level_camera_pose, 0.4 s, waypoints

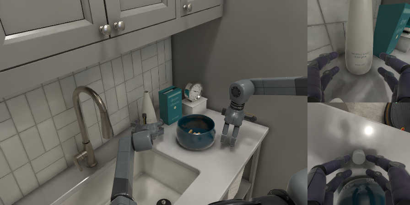R 313 730 941, -11 99 5, -39 0 -92, 38, tips 22 -29 175, 22 28 176, -22 28 176, -22 -28 176. L -78 703 1053, 2 33 94, 100 0 -3, 109, tips 22 64 176, 22 -64 176, -22 -64 176, -22 64 176. Camera 1678, -3 48 88, 100 7 0
R578682485489599505461500408038t500500500i500500500m500500500r500500500 L481676513502533594600500497109t500500500i500500500m500500500r500500500

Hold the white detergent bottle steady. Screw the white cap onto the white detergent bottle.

R578683485489599505461500408027t500506500i500493500m500493500r500507500 L481677523502533594600500498099t500494500i500509500m500509500r500491500
